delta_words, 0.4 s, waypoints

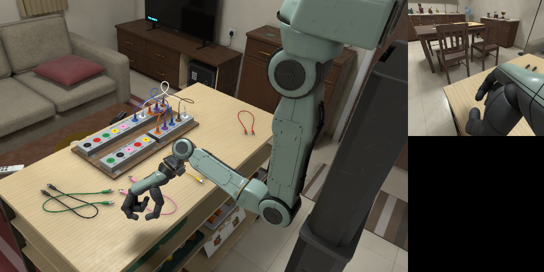R -123 831 682, 1 83 -56, -100 -1 -4, 7, tips 22 38 129, 24 75 130, 8 52 89, -14 48 79. Base. Camera 931, 5 58 81, 100 -9 0

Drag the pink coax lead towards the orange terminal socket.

R right 56 down 1 away 113 tipaway 4 ccw 7 tipleft 1 open 4t500497500i500502500m500500500r500501499 B500500500
